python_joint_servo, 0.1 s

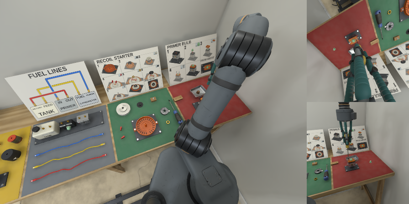R joints -42 54 23 84 -25 87 87, 544 29 246, -1 0 -100, -83 56 1, 31. Torso joints 832. Camera 5 191 772, 51 18 -84, 33 -94 0
arm.servo_j([-0.735, 0.936, 0.408, 1.473, -0.443, 1.511, 1.526])
arm.gripper.move(0.031)
torso.move(0.832)

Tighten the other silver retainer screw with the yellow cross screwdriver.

arm.servo_j([-0.672, 0.856, 0.374, 1.522, -0.429, 1.479, 1.039])
arm.gripper.move(0.015)
